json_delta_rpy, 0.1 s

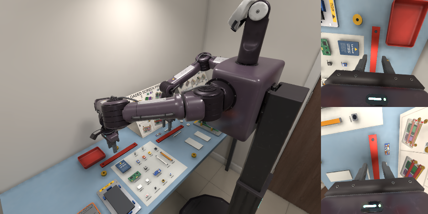R 449 15 78, 0 0 -100, 100 -6 0, 43. L 539 371 78, 0 -1 -100, 100 -1 0, 44. Base. Camera -162 680 774, 61 -61 -51, -71 -70 -1

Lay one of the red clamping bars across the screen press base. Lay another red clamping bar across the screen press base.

{"right": {"position": {"x": 0.7, "y": 0.6, "z": -12.7}, "rotation": {"roll": 0.0, "pitch": 0.1, "yaw": 0.3}}, "left": {"position": {"x": 0.1, "y": 1.4, "z": -13.0}, "rotation": {"roll": 0.2, "pitch": -0.1, "yaw": 0.2}}}
